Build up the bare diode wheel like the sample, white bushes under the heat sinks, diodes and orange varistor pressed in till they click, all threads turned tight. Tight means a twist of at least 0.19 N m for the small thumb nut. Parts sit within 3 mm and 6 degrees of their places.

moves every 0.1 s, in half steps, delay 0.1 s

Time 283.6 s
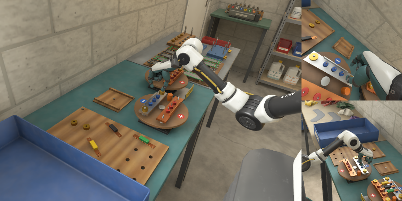C534 R520619455500600500411500545020t514522624i516571625m506543571r490541562l478540557e603604403

R407492436500484500500r500500502l501500501
R409496437500484500500r500500502
R409502437500482500500t501500500m500500501
R411504437502482500500l500499501
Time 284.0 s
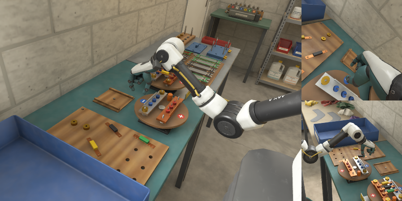C534 R501619443500600500406500534020t514522624i516571625m506543574r490540566l479540558e581605392

R409508435502484500500
R409510435500484502500
R411516435500484502500
R411520437500484502500
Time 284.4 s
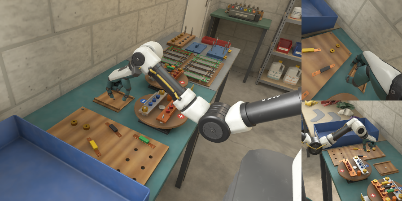C534 R481621430500600500402500522020t515522624i515571625m506543574r490540566l478539559e564601381

R412526439500484500500
R416532442500484500500
R428542448500486502500
R442548457500490502500
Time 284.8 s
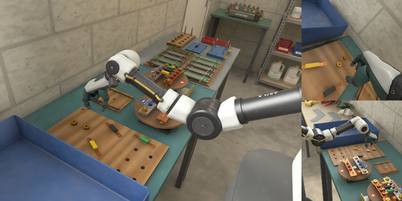C534 R463628418501600500401501510020t515522624i515572625m506543574r490540566l478539559e552593374

R463544471500494502500
R483534485
R497522495
R502510498
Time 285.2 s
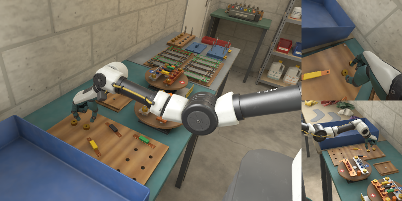C534 R456637413500600500400500506020t515522624i515572625m506543574r490540566l478539559e547587372

R502502500
hold
hold
hold
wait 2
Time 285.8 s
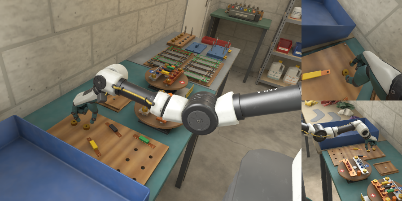C534 R456638413500600500400500506020t515522624i515572625m506543574r490540566l478539559e547587372

hold
R506508491502498500500
R509520486502496500500
R508522488
R503514495
R502510498
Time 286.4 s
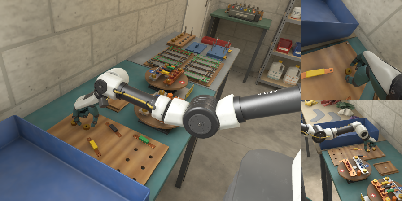C534 R457642412500600501400500505020t515522624i515572625m506543574r490540566l478539559e548589371

R502506498
R502502498
hold
hold
